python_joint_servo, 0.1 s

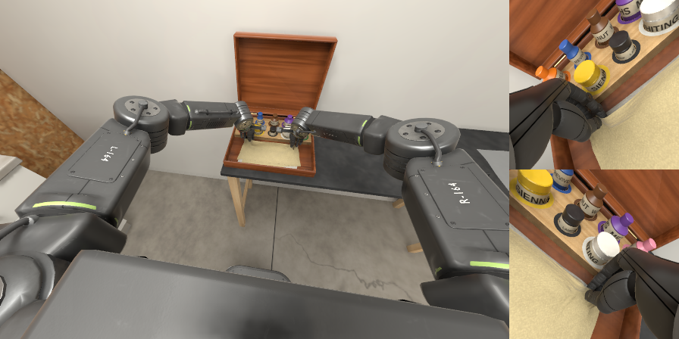R joints 85 14 -115 60 -109 47 -118, 654 -77 875, -14 0 -99, 99 -1 -14, 0, tips 12 37 102, 14 48 105, 3 48 105, -11 41 102, -23 42 92. L joints 84 18 -113 62 70 -46 58, 657 108 876, -14 0 -99, -99 1 14, 0, tips 13 -42 101, 22 -46 105, 3 -51 105, -11 -44 102, -23 -44 92. Torso joints 765. Base. Head 8 55. Camera 127 10 1424, 56 8 -82, 14 -99 0
right.servo_j([1.482, 0.241, -2.009, 1.051, -1.909, 0.828, -2.055])
right.gripper.move(0.000)
right.move_thumb(0.012, 0.037, 0.102)
right.move_index(0.014, 0.048, 0.105)
right.move_middle(0.003, 0.048, 0.105)
right.move_ring(-0.011, 0.041, 0.102)
right.move_little(-0.023, 0.042, 0.092)
left.servo_j([1.473, 0.321, -1.980, 1.082, 1.224, -0.805, 1.017])
left.gripper.move(0.000)
left.move_thumb(0.013, -0.042, 0.101)
left.move_index(0.022, -0.046, 0.105)
left.move_middle(0.003, -0.051, 0.105)
left.move_ring(-0.011, -0.044, 0.102)
left.move_little(-0.023, -0.044, 0.092)
torso.move(0.765)
base.move(0.000, 0.000, 0.000)
head.move(0.141, 0.961)

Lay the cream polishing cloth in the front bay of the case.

right.servo_j([1.481, 0.240, -2.009, 1.049, -1.909, 0.827, -2.055])
right.move_thumb(0.015, 0.055, 0.093)
right.move_index(0.017, 0.032, 0.099)
right.move_middle(0.004, 0.042, 0.102)
right.move_ring(-0.011, 0.043, 0.102)
right.move_little(-0.024, 0.044, 0.092)
left.servo_j([1.473, 0.321, -1.980, 1.083, 1.222, -0.805, 1.019])
left.move_thumb(0.015, -0.055, 0.093)
left.move_index(0.017, -0.033, 0.099)
left.move_middle(0.003, -0.045, 0.102)
left.move_ring(-0.011, -0.045, 0.102)
left.move_little(-0.023, -0.046, 0.092)
